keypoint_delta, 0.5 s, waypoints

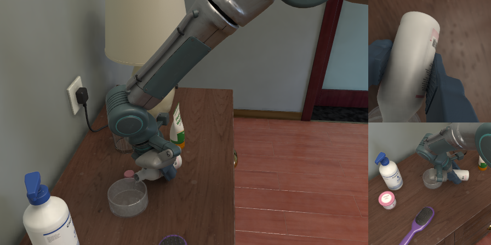R -46 554 602, 27 91 30, 73 1 -68, 45. Camera 1391, -1 56 83, 100 2 0

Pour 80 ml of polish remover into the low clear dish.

R497500497509496503503496509
